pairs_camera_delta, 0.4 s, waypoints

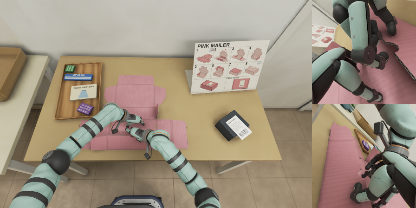R -115 162 882, -28 33 90, -80 -60 -2, 24, tips 15 14 90, 14 66 91, 5 36 62. L -107 116 946, -1 48 87, -98 15 -10, 52, tips 12 7 103, 13 -79 106, 5 -36 62. Base. Camera 897, 4 -49 -87

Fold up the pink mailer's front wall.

R: position x=+4 y=+33 z=-41 rotation rx=+6.2 ry=-3.5 rz=+12.3 grip=-1 thumb thumb_x=-6 thumb_y=+1 thumb_z=+0 index index_x=+0 index_y=-1 index_z=+0 middle middle_x=+0 middle_y=+0 middle_z=+0 | L: position x=-2 y=+5 z=+9 rotation rx=-0.3 ry=+0.3 rz=-0.3 grip=-15 thumb thumb_x=+5 thumb_y=-5 thumb_z=+0 index index_x=+1 index_y=+9 index_z=+1 middle middle_x=+0 middle_y=+0 middle_z=+0 | base forward=+0 left=+0 turn_left=+0.0
